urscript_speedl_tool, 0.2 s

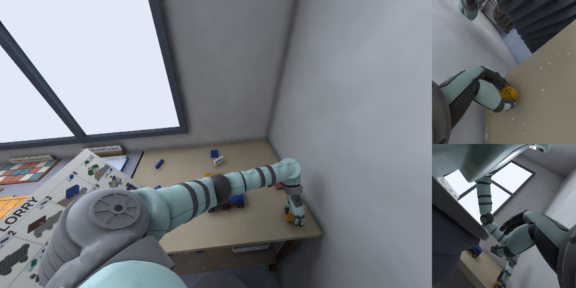R 182 467 -29, -44 50 74, -25 -87 43, 35, tips 13 16 104, 18 63 106, 4 64 105. L 264 605 265, -1 100 0, -26 -1 97, 26, tips 13 -20 104, 20 -58 105, 6 -58 105. Base. Head 40 35. Camera 623, -3 63 78, 100 6 0

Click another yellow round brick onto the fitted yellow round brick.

speedl(in_tool([0.000, 0.000, 0.000, 0.00, 0.00, 0.00]), a=5) # right
rq_move(145) # right
set_thumb([0.000, 0.000, 0.000]) # right
set_index([0.000, 0.000, 0.000]) # right
set_middle([0.000, 0.000, 0.000]) # right
speedl(in_tool([0.000, 0.000, 0.000, 0.00, 0.00, 0.00]), a=5) # left
rq_move(220) # left
set_thumb([0.001, -0.006, -0.004]) # left
set_index([0.000, 0.000, 0.000]) # left
set_middle([0.000, 0.000, 0.000]) # left
set_base([0.000, 0.000, 0.00])
set_head([0.00, 0.00])
